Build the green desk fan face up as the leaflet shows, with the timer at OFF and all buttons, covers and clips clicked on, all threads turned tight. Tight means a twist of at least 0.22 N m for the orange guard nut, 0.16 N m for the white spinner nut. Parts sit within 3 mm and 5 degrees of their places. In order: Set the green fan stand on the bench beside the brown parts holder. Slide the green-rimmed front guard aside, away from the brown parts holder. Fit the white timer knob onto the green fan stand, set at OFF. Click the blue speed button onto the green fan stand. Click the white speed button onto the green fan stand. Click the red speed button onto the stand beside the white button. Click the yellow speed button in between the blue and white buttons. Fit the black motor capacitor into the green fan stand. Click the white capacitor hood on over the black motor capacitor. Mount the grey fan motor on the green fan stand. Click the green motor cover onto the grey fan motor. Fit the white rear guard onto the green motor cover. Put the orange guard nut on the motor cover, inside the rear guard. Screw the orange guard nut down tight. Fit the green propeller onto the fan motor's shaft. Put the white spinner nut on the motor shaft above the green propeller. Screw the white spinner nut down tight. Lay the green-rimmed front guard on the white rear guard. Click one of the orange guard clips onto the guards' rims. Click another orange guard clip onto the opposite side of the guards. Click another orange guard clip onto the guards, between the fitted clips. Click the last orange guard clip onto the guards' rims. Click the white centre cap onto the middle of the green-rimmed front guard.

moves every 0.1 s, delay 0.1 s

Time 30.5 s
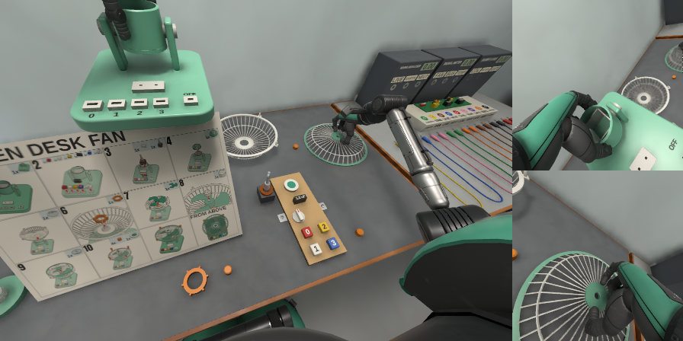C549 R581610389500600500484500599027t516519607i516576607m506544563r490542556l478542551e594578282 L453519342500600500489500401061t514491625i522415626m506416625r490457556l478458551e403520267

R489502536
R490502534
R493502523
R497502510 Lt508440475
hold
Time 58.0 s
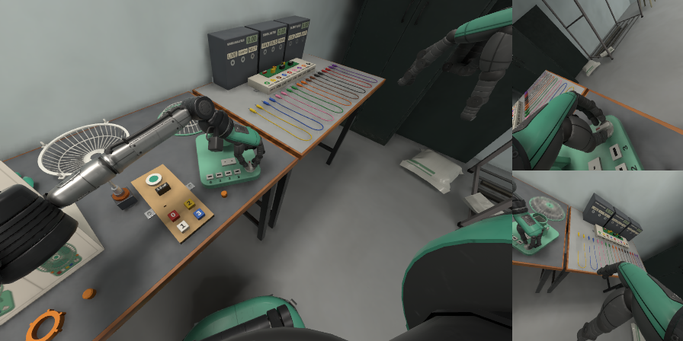C549 R577536327500600500470500595096t516488623i524606624m506606625r490540566l479539560e619554265 L499602346508600501405508470016t515469625i524439626m507438626r490459562l479460556e423561273

Li500500499m500500499r500500502l500500502
Lr500500502
Lr500500501l500501501
L500496500500500503500
L501489500500500507500i500499500l500501501
L500481498500496507500t500506499i500494500m500494500e497482506
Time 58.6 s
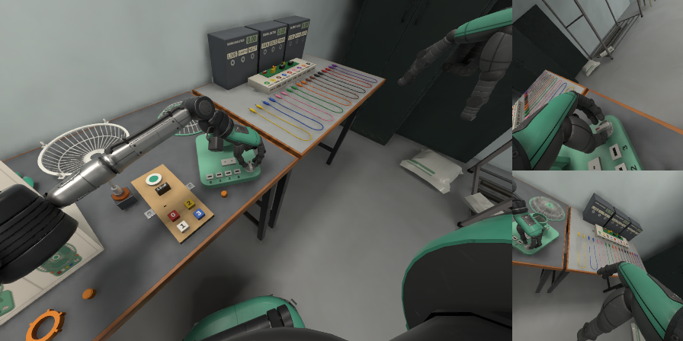C549 R577535327500600500470500595096t516488623i524606624m506606625r490540566l479539560e619554265 L498602346506600500405506470018t515470625i524437625m507437625r490460566l479461559e423560274

L498475496499489504500
L495473493500484501500t500505500
L493476491500483500500
L491479490500483500500
L491481489499482500500
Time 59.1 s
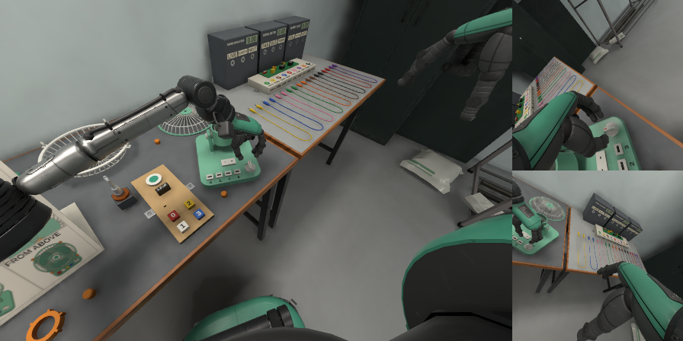C549 R577536327500600500470500595096t515488623i524606624m506606625r490540566l479539560e619554265 L497590344500600501412500452030t515476624i524431625m507431625r490460566l478461560e417553274

L491482489500482500500
L491483489500482500500
L491483488500483500500
L490482487499483500500
L489481487499483500500
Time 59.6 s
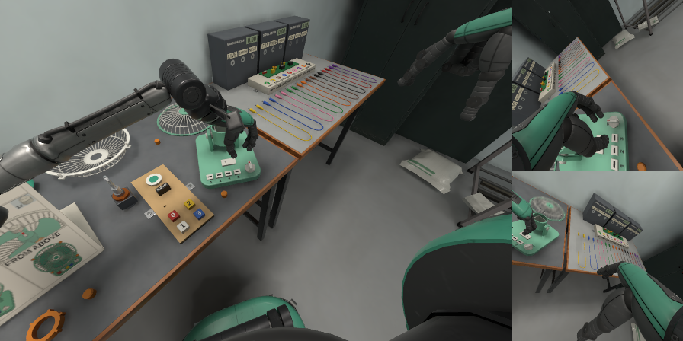C549 R577536327500600500470500595096t515488623i524606624m506606625r490540566l479539560e619554265 L491580337500600501434501425030t515476624i524431625m507431625r490460566l478461560e408549270

L489481486500485500500e489488496
L492485490500489500500
L496493495
hold
hold
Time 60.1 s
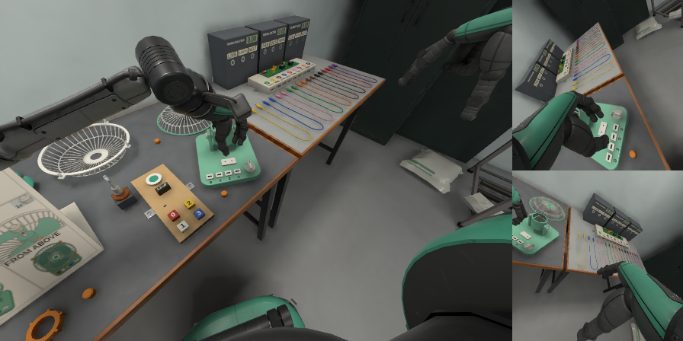C549 R577535327500600500470500595096t515488623i524606624m506606625r490540566l479539560e619554265 L487573333500600501450501413030t515476625i524431625m507431625r490460566l478461560e404546268

hold
hold
B499502500
B495510500
B490521499
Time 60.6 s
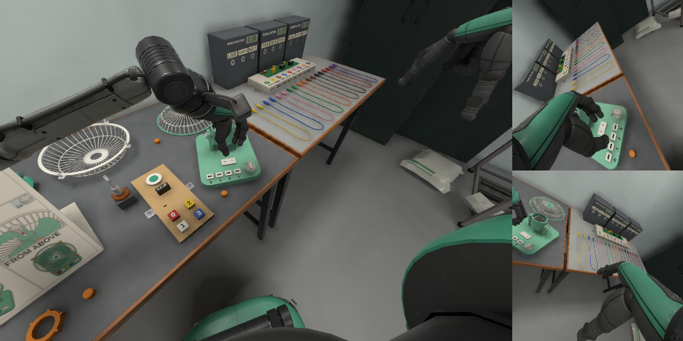C549 R577536327500600500470500595096t515488623i524606624m506606625r490540566l479539560e618554264 L487574332500600500450500414030t515476625i524431625m507431625r490460566l478461560e403546268

B487529499
B487528499
B492518500
hold
hold
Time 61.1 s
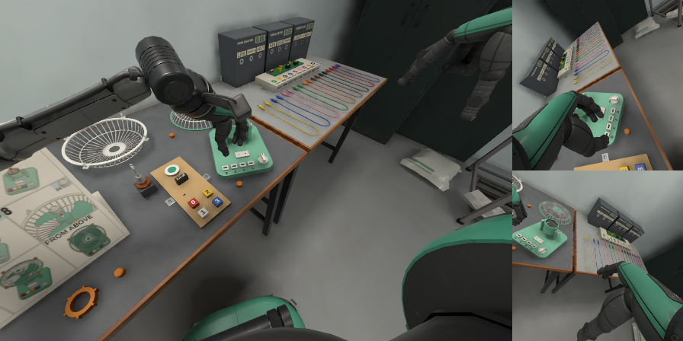C549 R578534327501600501470499595096t515488623i524606624m506606625r490540566l479539560e621554267 L488573333501600501450501414030t515476625i524431625m507431625r490460566l478461560e406546270

hold
hold
hold
hold
hold
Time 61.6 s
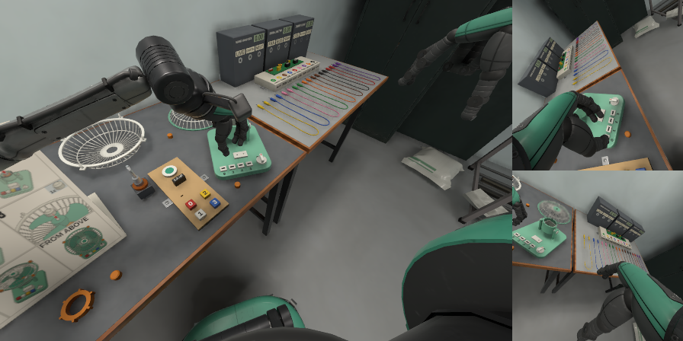C549 R578535327500600500470500595096t515488623i524606624m506606625r490540566l479539560e619554265 L488573333500600501450501414030t515476625i524431625m507431625r490460566l478461560e405546269

hold
hold
hold
hold
hold
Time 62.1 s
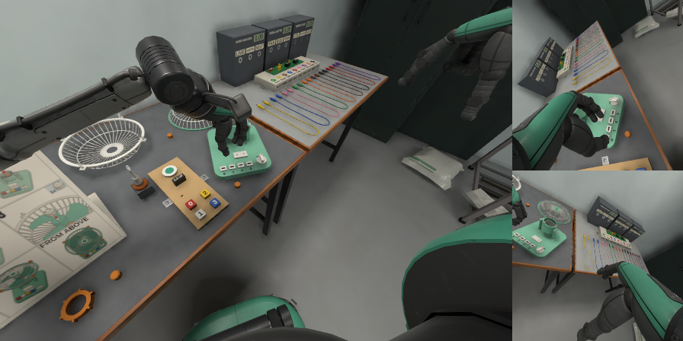C549 R578535327500600500470500595096t515488623i524606624m506606625r490540566l479539560e619554265 L488573333500600500450500414030t515476625i524431625m507431625r490460566l478461560e404546268

hold
hold
hold
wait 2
Rt500510501i500496501m500494500 L494505493500493500500
Rt500515501i500490501m500489500 L489510486500485500500
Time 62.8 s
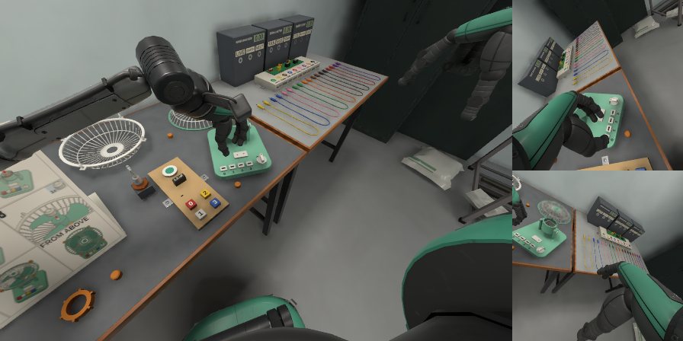C549 R577535327500600500470500595096t515488623i524606624m506606625r490540566l479539560e619554265 L487574332500600500450501413030t515476625i524431625m507431625r490460566l478461560e403546268

Rt500516501i500487501m500487501 L486511482500481500500
Rt499514500i500488500m500487500 L487510484500481500500
Rt499514500i500488500m500488500 L489509486500481500500
Rt500513500i500488500m500488500 L490509487500482500500
Rt500513500i500488500m500488500 L490508487499482501500
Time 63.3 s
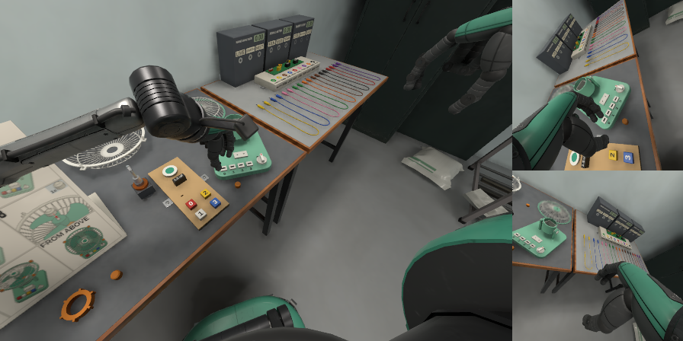C549 R578535327500600500470500595058t515512624i524586625m506585625r490540566l479539560e619554265 L481579324501600501481501402030t515476624i524431625m507431625r490460566l478461560e400549264

Rt500510500i500488500m500488500 L490508488499481501500
Rt500499500i500495500m500496500 L491508488500481500500
Rt501502500i499498500m500498500r500500499l500500499 L491508488500481500500e502502501
Rt500499500i500497500m500498500r500500501l500501500 L491508488499481501500
Rt500503500i500495500m500495500r500500501 L491508489499482501500
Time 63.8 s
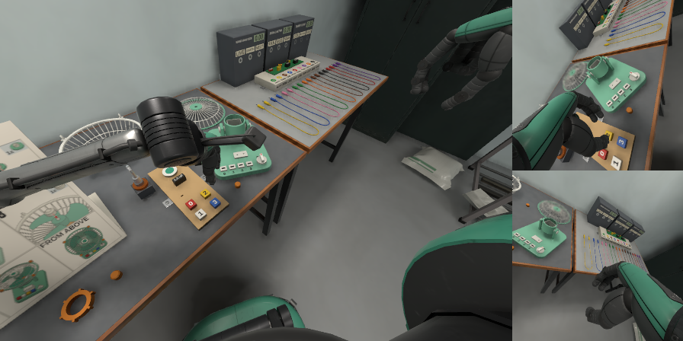C549 R578535327500600500470500595039t515520624i524575626m506574625r490540566l479539560e619554265 L476583319501600501512501401030t515476625i524431625m507431625r490460566l478461560e400551263

Ri500498500m500498500r499500500 L491509489500482500500
Rt501509499i499496499m500496499r500500497l500500498 L491509488500481500500
Rt500501500i500499500m500499500r500500499l500499500 L491510488500481500500e504501503
Rt500504499i500496499m500497499l500500499 L491511488499481501500e503494505
Rt499497500i501500500m500500501r500500501l500500501 L491512488499481501500e503492505
